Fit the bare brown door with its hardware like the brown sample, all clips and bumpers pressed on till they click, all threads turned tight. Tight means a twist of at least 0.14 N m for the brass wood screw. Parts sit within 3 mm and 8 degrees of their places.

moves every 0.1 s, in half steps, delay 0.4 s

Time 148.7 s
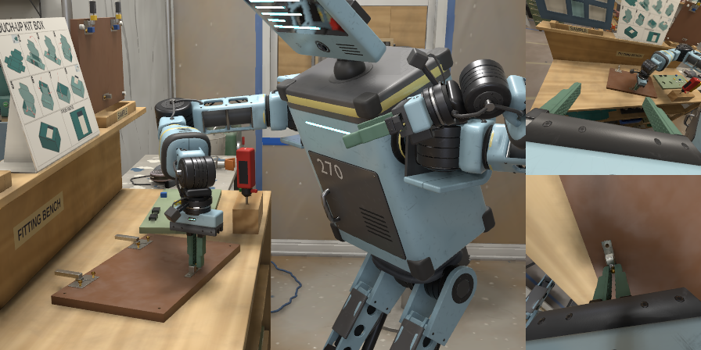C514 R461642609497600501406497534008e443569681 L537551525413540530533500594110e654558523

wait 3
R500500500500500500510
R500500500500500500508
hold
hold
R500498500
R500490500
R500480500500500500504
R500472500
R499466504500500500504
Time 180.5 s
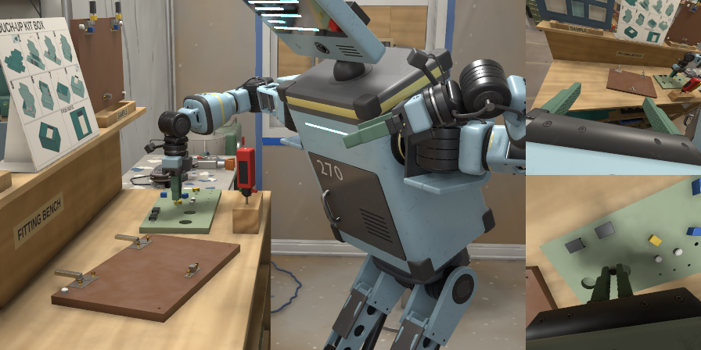C514 R437633715500600501520500598013e498563763 L537551525413540530533500594110e654559523

R477500393500510500500e420500437
R477502397499510502500e427496433
R479506406499508502500
R488518435
R493524464498502499500
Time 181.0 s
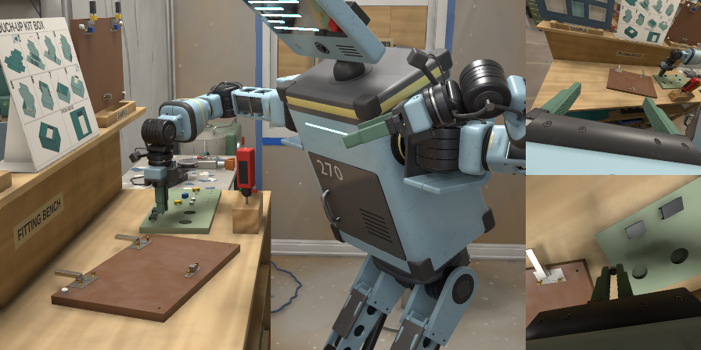C514 R431633685500600501528499596013e475566750 L537551525413540530533500594110e654559523

R498522487
R499516497
R499508502
hold
R500500500
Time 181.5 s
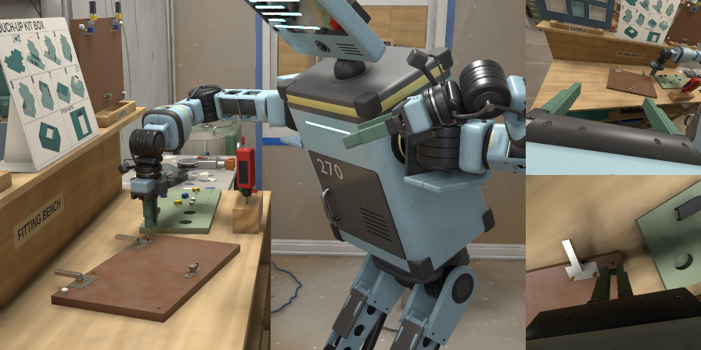C514 R427637667500600500533500594013e460566735 L536551525413540530533500594110e654558523

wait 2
R500506500
R500512500
R500516500
R502516501
R502516501
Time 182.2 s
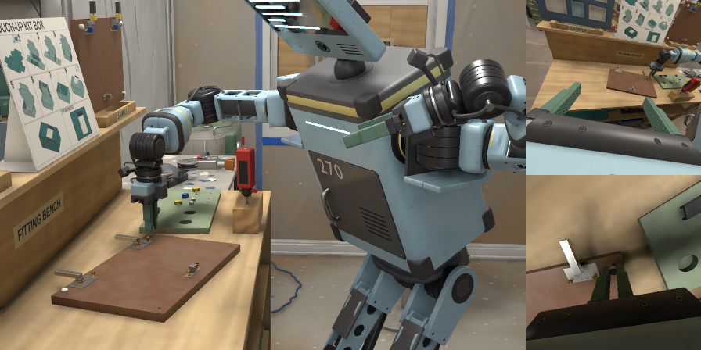C514 R427639667500600500533500594013e459567734 L537551525413540530533500594110e654558523

R500514500
hold
hold
hold
R500508500
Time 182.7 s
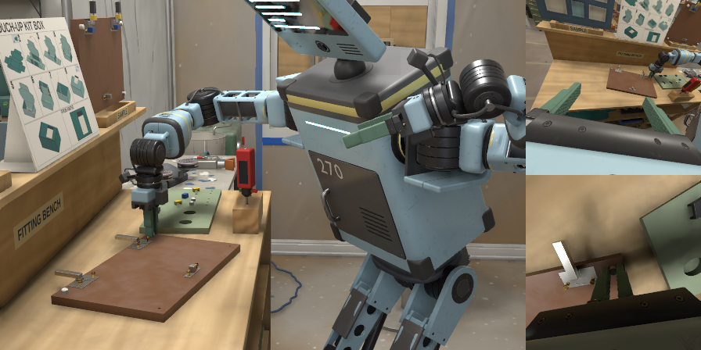C514 R427643667500600500533500594013e459568734 L537551525413540530533500594110e654558523

R500512500
R500516500
R500520500
R500520500
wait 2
R500510500
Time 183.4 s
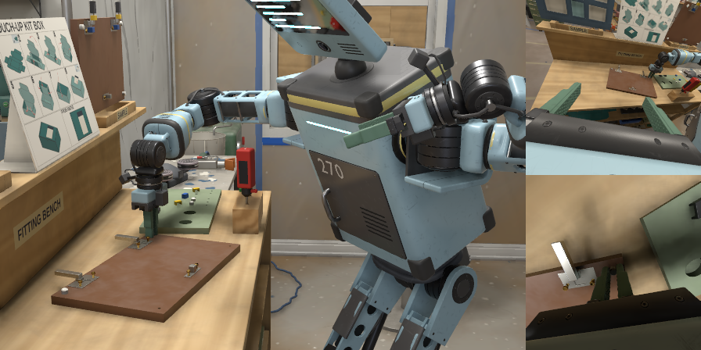C514 R427643667500600500534500594013e459569733 L537551525413540530533500594110e654558523

R500502500
R500500500
R500498500500500500510
R500498500500500500508
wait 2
R500496500
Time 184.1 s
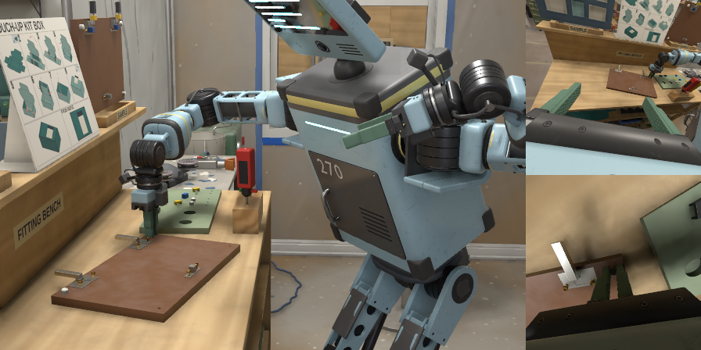C514 R427643667500600500533500594013e459569734 L536551525413540530533500594110e654558523

R500482500
R501466503500500500503
R504462514
R506468532499498497505
R513480561499494496500
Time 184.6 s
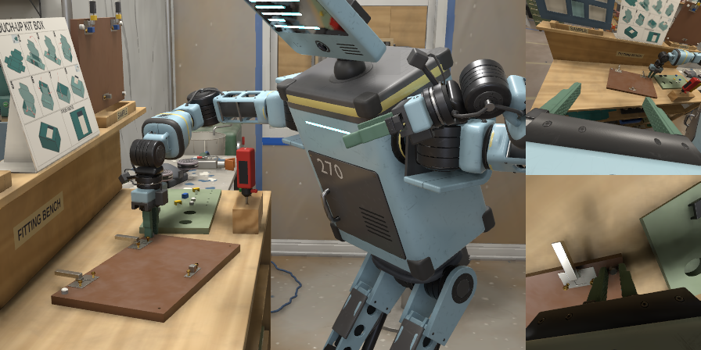C514 R427643667500600500533500594021e459569734 L537551525413540530533500594110e654558523

R519490587498492493505
R524496599499490491500
R523498601499490491504
R522498598499490491500
R522498598497490491500
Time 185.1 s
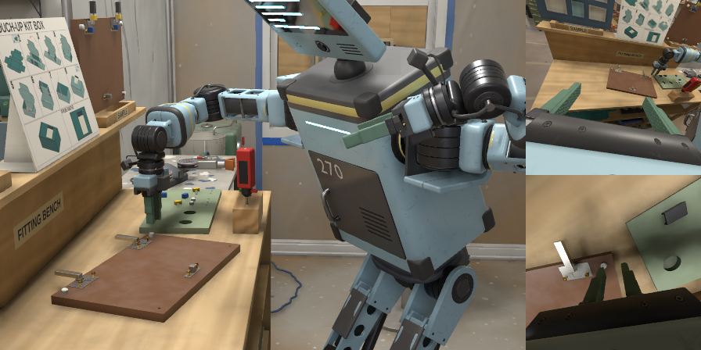C514 R428635674501600499532500595029e465566740 L537551524413540530533500594110e654558523

R521500600498490493500e566496543
R523502601498492493500e564500536
R524504599499492491500e558502528
R522504598499490491503
R521508600501490492500
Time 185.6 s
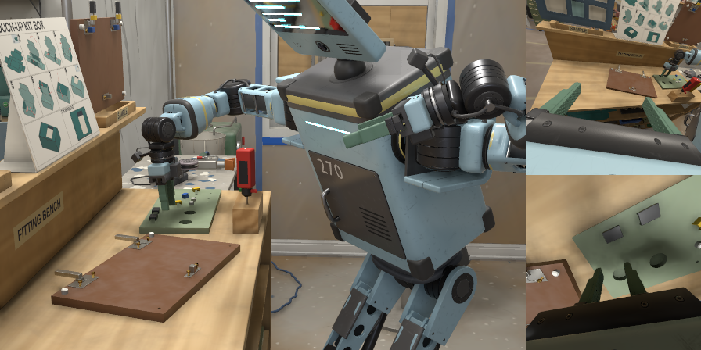C514 R435634701510599498522500597038e483564756 L537551525413540530533500594110e654558523

R522508598501490492500
R520508591501492492500
R518506580500492494500e525500508
R514504559499494496500e517504506
R508504539499496497500 Le498502499
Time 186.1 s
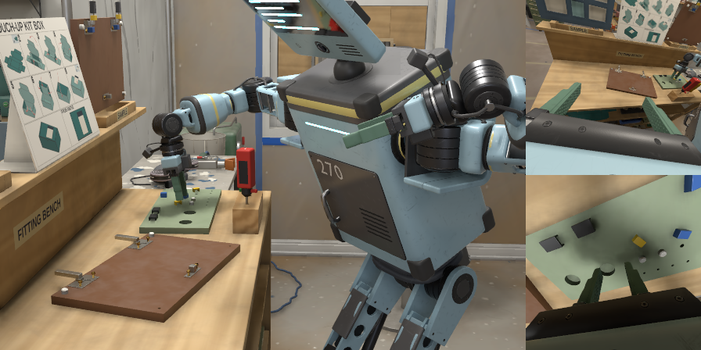C514 R441635729517598497514500599041e499563763 L537551525413540530533500594110e654559523

R507504523
R504498514
R500498506503500499500
hold
R498502499500500500500
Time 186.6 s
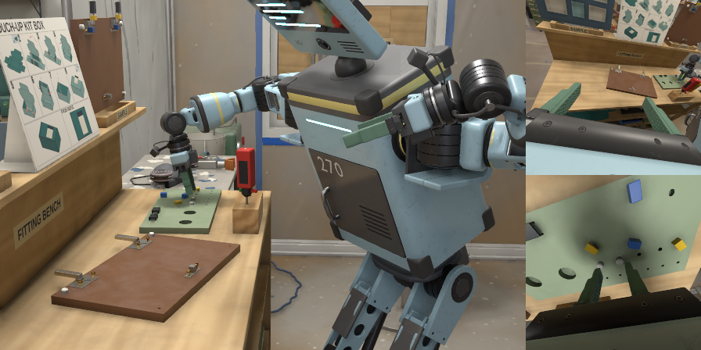C514 R446637748523597498508501600041e506563765 L536551525413540530533500594110e654558523

R500500500
hold
hold
hold
R501512503500500500488
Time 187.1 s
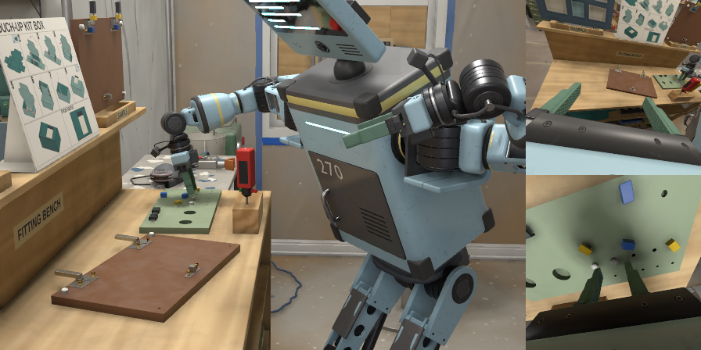C514 R446637750524597498507500600041e506564765 L536551525413540530533500594110e654558523

R504522506500500500484
R505526504
R502524501
R500518500
R500510500
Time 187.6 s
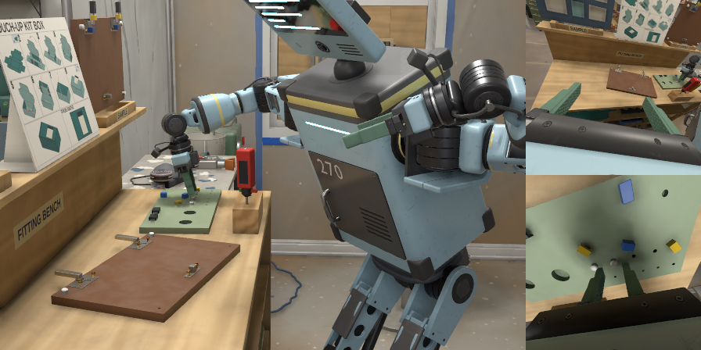C514 R447638750523597498507500600026e506564765 L537551525413540530533500594110e654558523

R500504500
hold
hold
R498500499500500500476
hold
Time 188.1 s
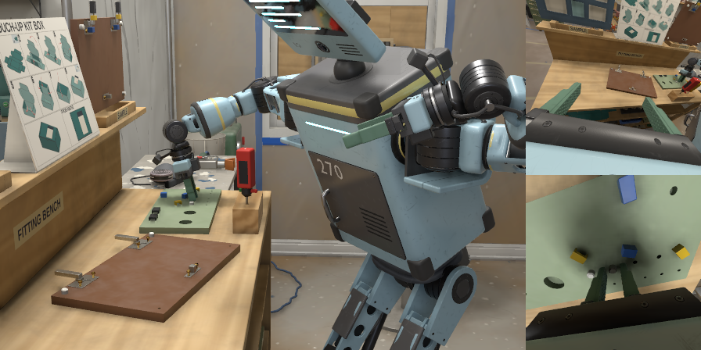C514 R447643751523597498507500600025e505564765 L537551525413540530533500594110e654558523

hold
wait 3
R501482498
R503464492
R509454467500496500500
R517454438500490500500
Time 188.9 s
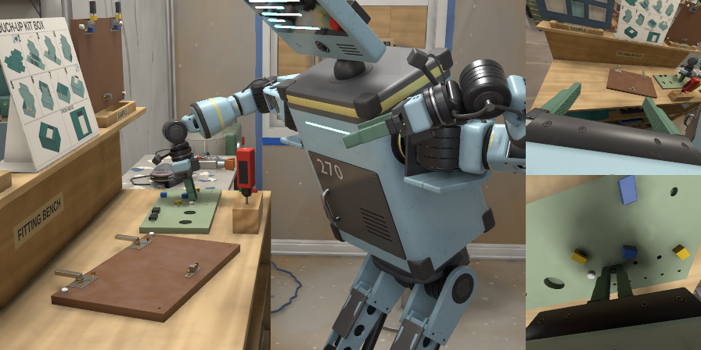C514 R447643750523597498507500600013e505564765 L537551525413540530533500594110e654558523

R522472415501486498500
R525492399501486498500
R526500393498486499500
R526500393498484499500e463506490
R526500391498484499500e451512483
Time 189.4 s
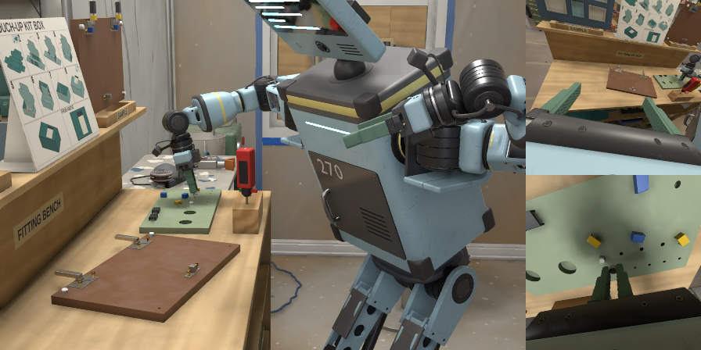C514 R448634743523597499504500600013e507562766 L537551525413540530533500594110e654558523

R526500391500486500500e442510478
R526500393500486500500
R525500394498484499500
R526500393498484499500
R526500393500486500500
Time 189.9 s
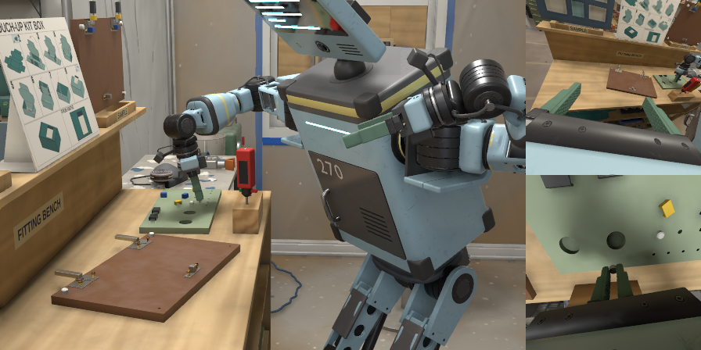C514 R455633714523597503489500599013e498563763 L537551525413540530533500594110e654558523

R529500394500486500500
R535500396498484499500e415508425
R543500398498484499500e419504416
R548500402498486499500e424506405
R550502409500486500500
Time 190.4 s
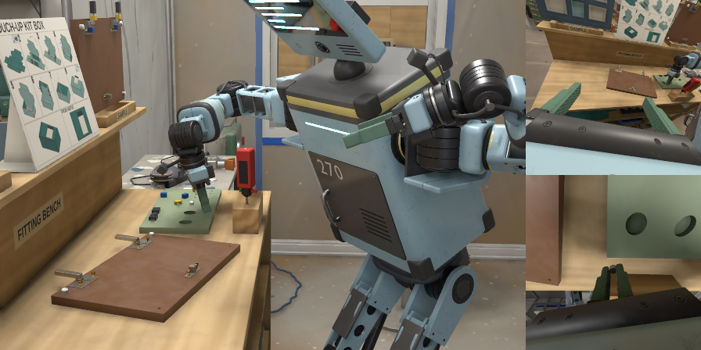C514 R462633684522597506475499597013e477565751 L537551525413540530533500594110e654558523

R546506419500486500500
R534516444498490499500
R518524470
R508524488
R501516496
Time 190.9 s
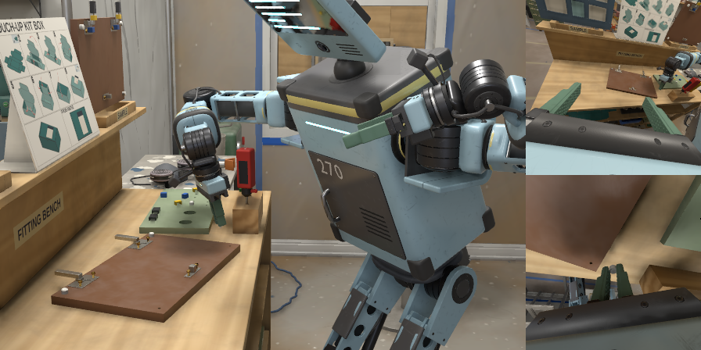C514 R474633657521597510461499592013e455568727 L537551525413540530533500594110e654558523

R500508500
hold
hold
hold
hold
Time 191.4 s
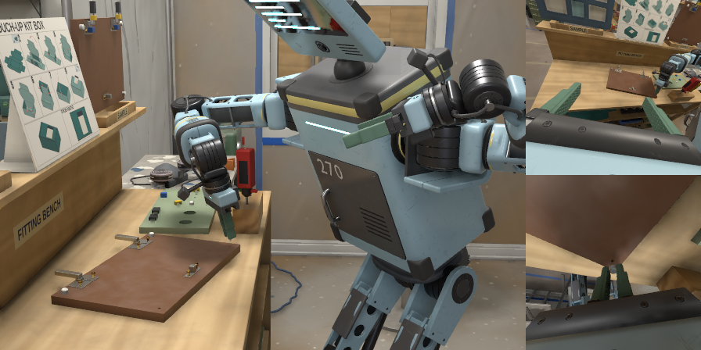C514 R479638648521597510457500590013e450572716 L537551525413540530533500594110e654558523

R500506500
R500512500
R500514500
R500516500
R500516500
R500514500
hold
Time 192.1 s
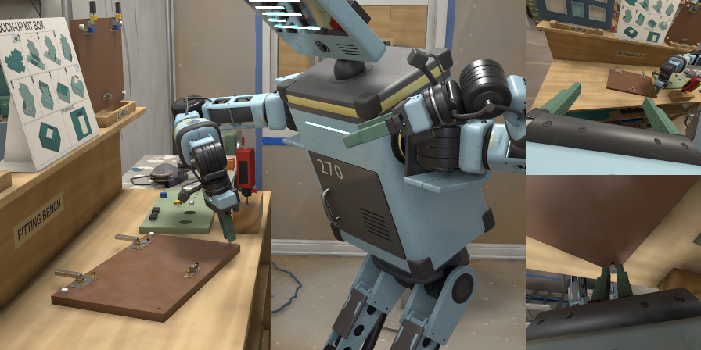C514 R479640648521597510457500590013e450573716 L537551525413540530533500594110e654558523

hold
hold
R500510500
R500514500
R500518500
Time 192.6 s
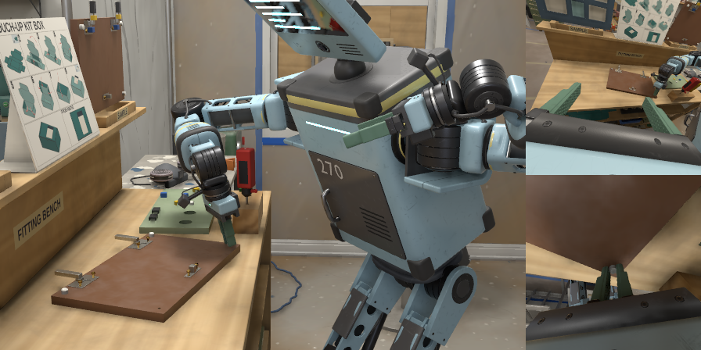C514 R479643648521597510457500590013e450574716 L537551525413540530533500594110e654558523

R500520500
R499520502
hold
R499518502500500500500
hold
R499516502
R500510500e498498499
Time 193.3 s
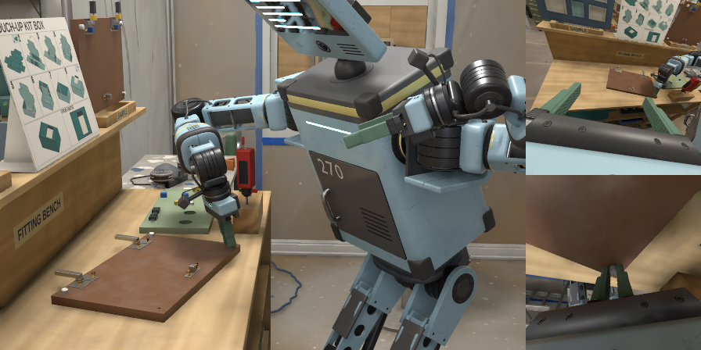C514 R479643648521597510457500590013e450574716 L537551525413540530533500594110e654558523

R500502500e499494497
R500500500
R500500500500500500510
R500500500500500500507
hold
hold
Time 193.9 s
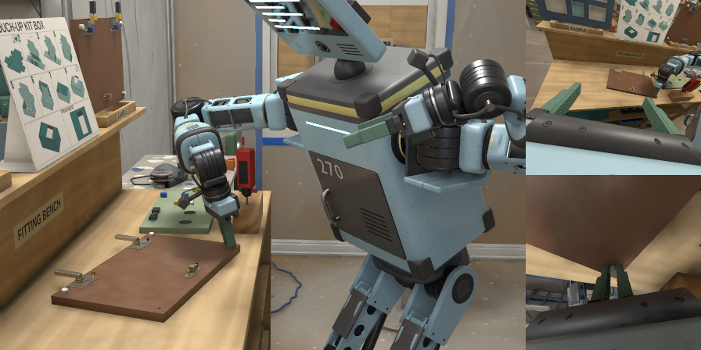C514 R479643648521597510457500590013e450574716 L537551525413540530533500594110e654558523

R502496501
R505488504
R509480505
R507484504
hold
R500500500
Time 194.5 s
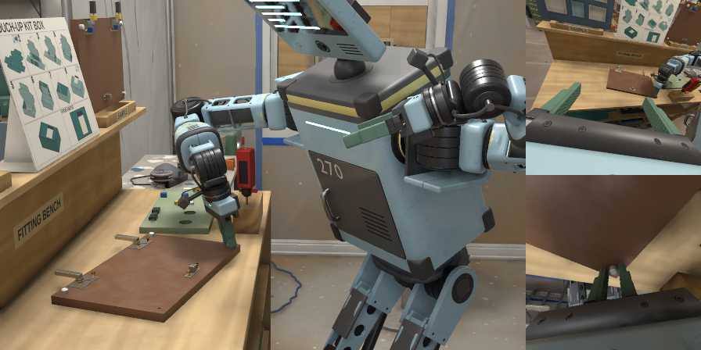C514 R479643648521597510457500590020e450574716 L537551525413540530533500594110e654558523

R500500500500500500497
hold
R500500500500500500484
hold
hold
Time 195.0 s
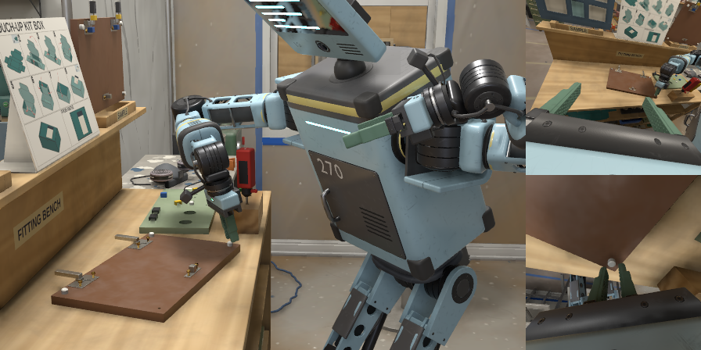C514 R480640649521597510457500590020e450572717 L537551525413540530533500594110e654558523

hold
hold
R500508500
R500516500
R500520500
R502524501
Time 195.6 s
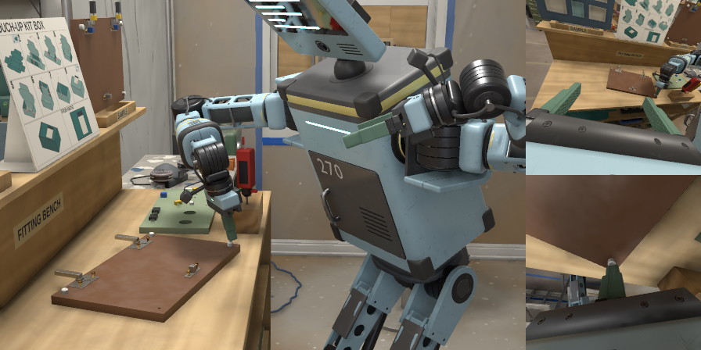C514 R480640649521597510457500590000e450572717 L537551525413540530533500594110e654558523

R502524501
hold
hold
R502512501
R502502501501500498510
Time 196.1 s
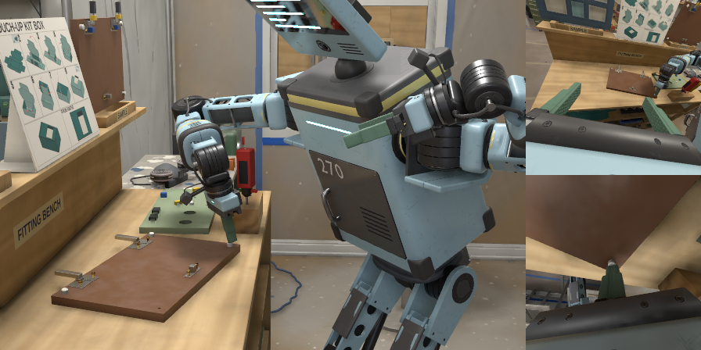C514 R480641649521597510457500590000e450573717 L537551525413540530533500594110e654558523

R502490501501500498509
R499480502500500500513
R492470512497502501500
R482468528497506501519
R464476551499510504500
R448488573498512506513
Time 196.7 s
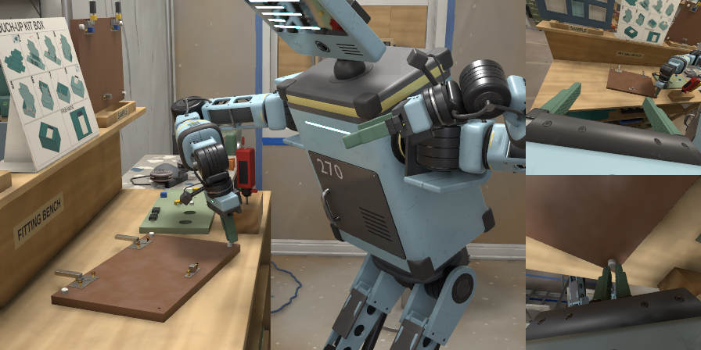C514 R480640649521597511457500590010e450573716 L536551525413540530533500594110e654558523

R446496585498514506500
R451498589498516506500
R457500591499516508500
R462502595499514508500
R468504597499514508500
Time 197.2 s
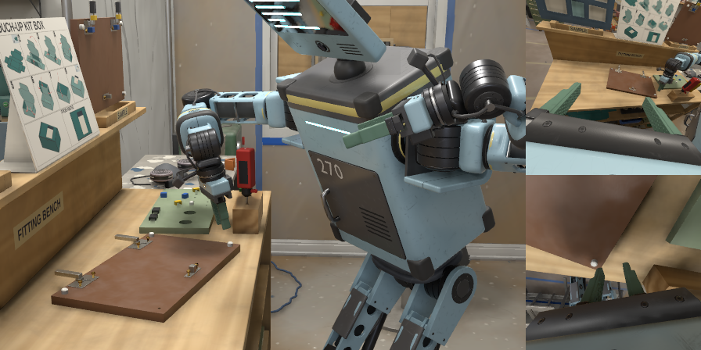C514 R473634660519598507463500593040e458568732 L537551525413540530533500594110e654558523

R469506597499516508500e587490556
R469508597500516506500e585496549
R472506596500516506500
R472506596499516508500
R471508598501516509500
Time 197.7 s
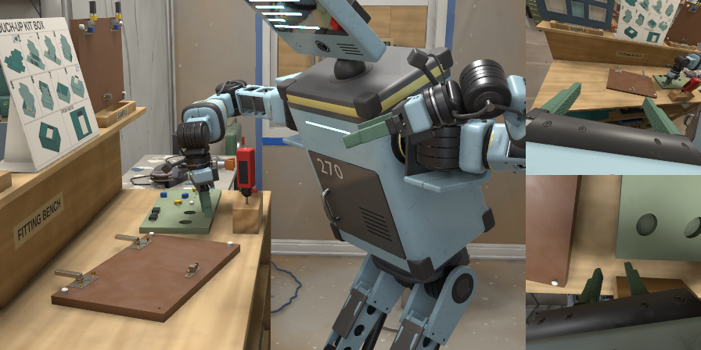C514 R461634685513599503477500597040e481564754 L537551525413540530533500594110e654558523

R471506598499516508500e562496517
R471506598500514506500e556500515
R471506592500514506500e545500511
R475504582500514506500e535498508
R481504563500510506500e522500503
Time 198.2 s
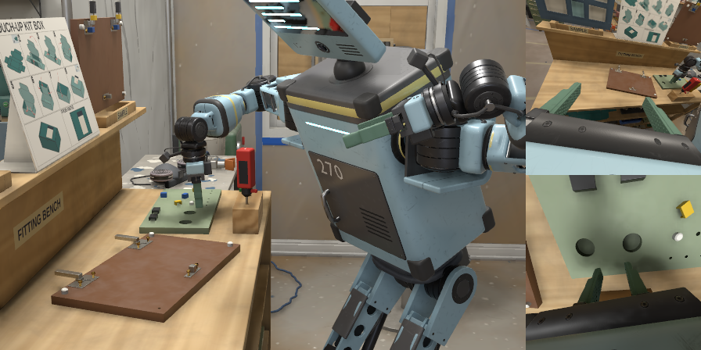C514 R454636713507600501492499600040e503562764 L537551525413540530533500594110e654558523

R488504542501506504500
R491502527501504503500
R495500515
R497500508
hold
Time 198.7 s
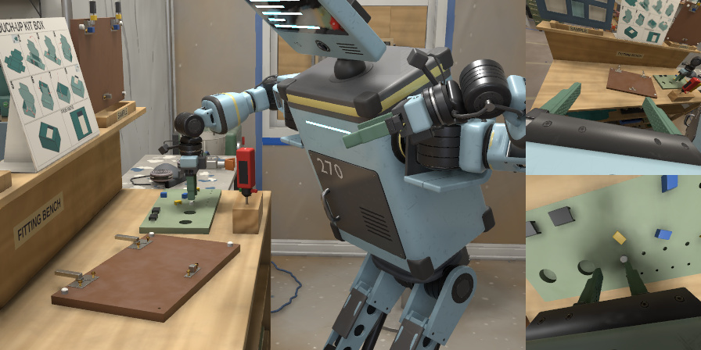C514 R447637736501600500505500600040e514562767 L537551525413540530533500594110e654558523

hold
hold
hold
R500512500500502500488
R501524503500502500484
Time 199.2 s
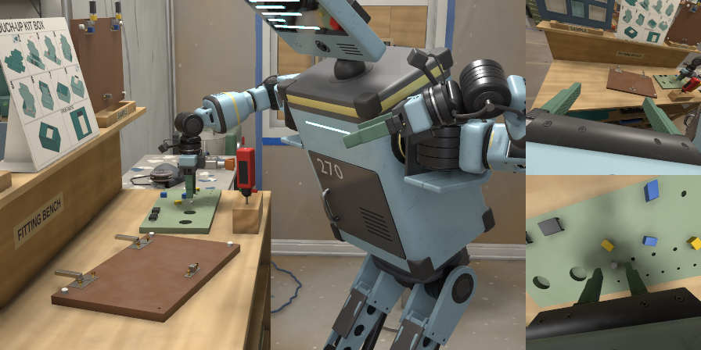C514 R446637740500600500507500600040e515562767 L537551525413540530533500594110e654558523

R501528503500500500500
R500526500
R500518500
R500510500
hold
hold
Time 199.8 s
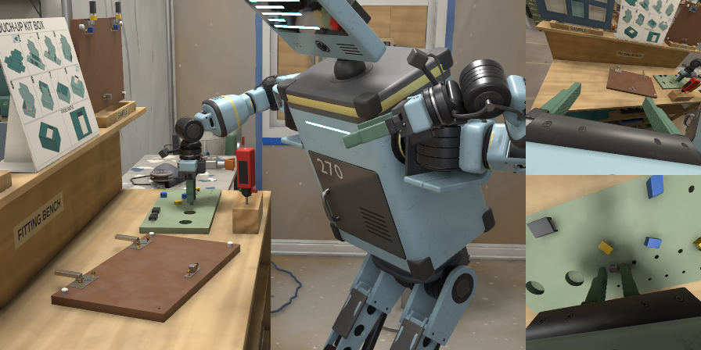C514 R446642741500600500507500600024e514562767 L537551525413540530533500594110e654558523

R500500500500500500476
hold
hold
hold
hold
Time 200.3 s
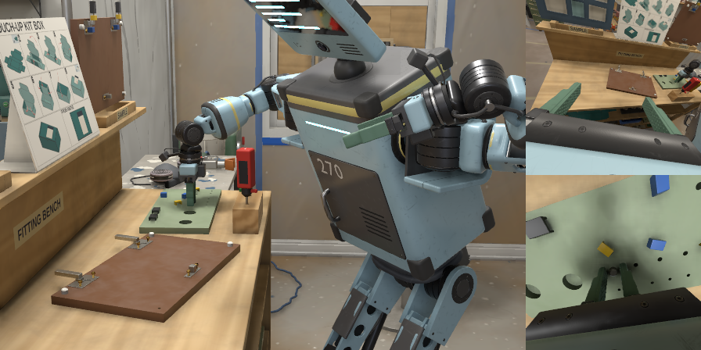C514 R446644741500600500507500600024e513562767 L537551525413540530533500594110e654558523

hold
R500482500
R500464494e512504502
R501454466
R500454437500502500500
R501470410500504500500
R501490395500506500500
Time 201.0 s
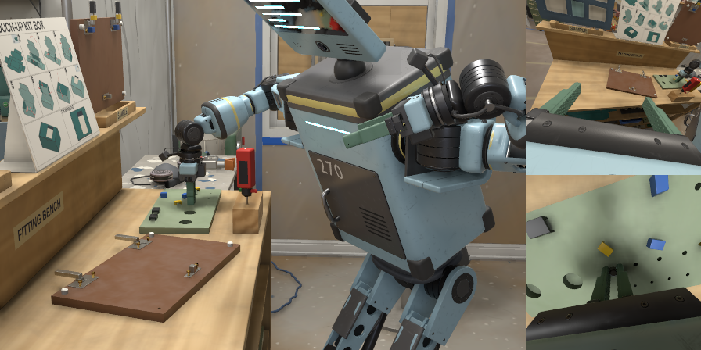C514 R446642741500600500507500600013e514562767 L536551525413540530533500594110e654558523

R501500389e434508484
R501502389498504499500e425514477
R501500389500506500500
R503500389500506500500
R501500389498504499500
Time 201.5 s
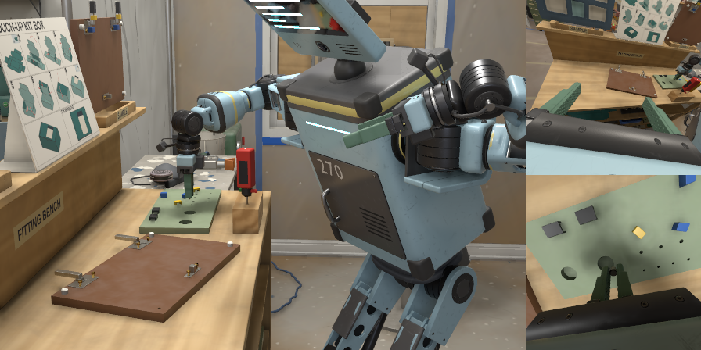C514 R446633722499600500510500599013e507562766 L537551525413540530533500594110e654558523

R501500389498504499500
R501500389500506500500
R501500389500506500500
R500500388
R501500389498504499500e421504408
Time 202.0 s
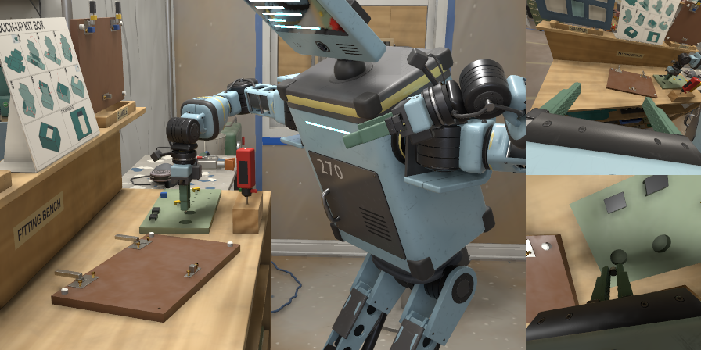C514 R446634691500600500514500599013e484564756 L537551525413540530533500594110e654558523

R501500391500506500500e427498402
R499500390500506500500
R501500389500504500500
R501500389498504499500
R501500389497504501500e465504391
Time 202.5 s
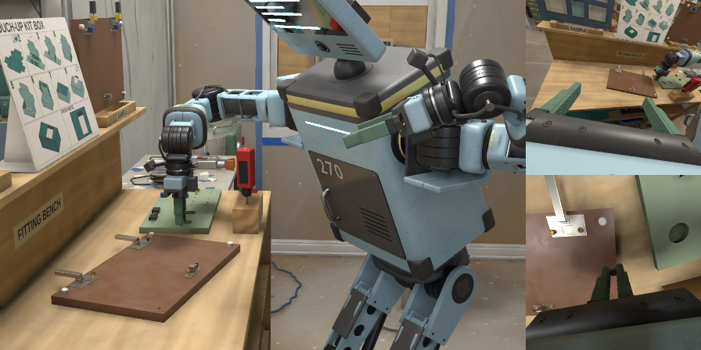C514 R446634660500600500519500598013e460567735 L536551525413540530533500594110e654558523

R501500389499504502500e472500394
R501500389500506500500e481504392
R501500389498506499500e490506391
R501500389497504501500e498504392
R499500390499504502500
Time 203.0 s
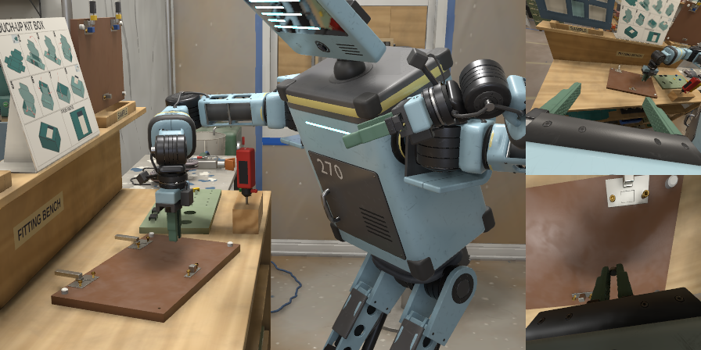C514 R446634629500600500523500597013e446568705 L536551525413540530533500594110e654558523

R501500389500504500500
R501500389500504500500
R501500389499504502500
R501500391497506501500e538500393
R500502394
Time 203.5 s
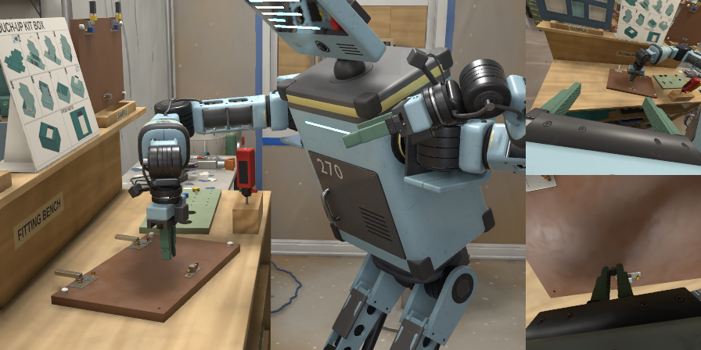C514 R446634599500600500528500596013e444569675 L537551525413540530533500594110e654558523

R498506406499504502500
R500518437
R499526466
R496524486
R497516497
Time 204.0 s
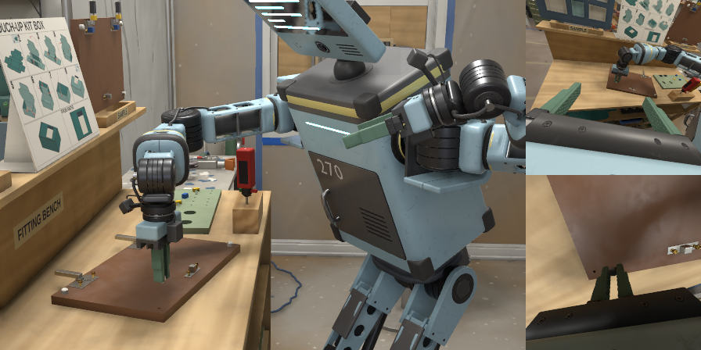C514 R447634568500600500532500595013e453571644 L537551525413540530533500594110e654558523

R498508499
hold
hold
hold
hold
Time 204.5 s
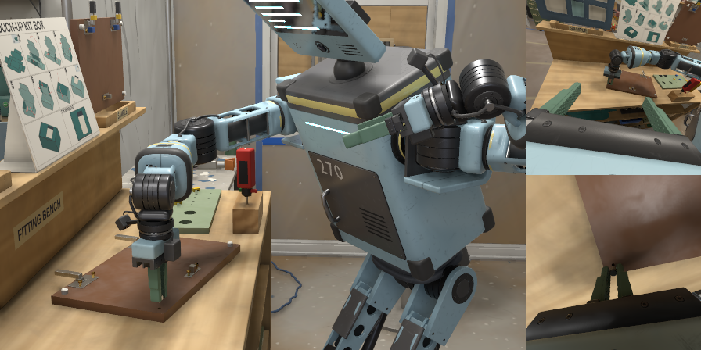C514 R447639559499600500533500594013e461574634 L536551525413540530533500594110e654558523

R499506502
R499512502
R499516502
R500516500
R500516500
R500514500
R500508500
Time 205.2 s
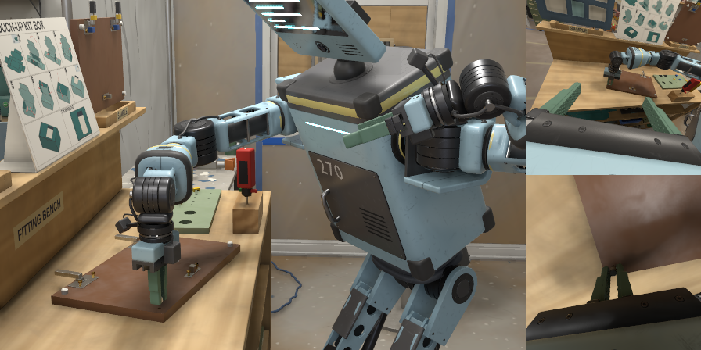C514 R446640559499600500533500594013e461575634 L537551525413540530533500594110e654558523

hold
hold
R500512500
R500516500
R500520500
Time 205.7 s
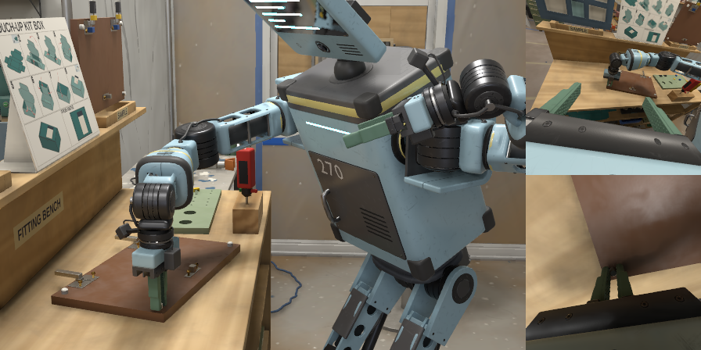C514 R446643559499600500533500594013e461577633 L537551525413540530533500594110e654558523

R500524500
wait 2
R499516502
R499508502
R499506502
R500506500501502498510
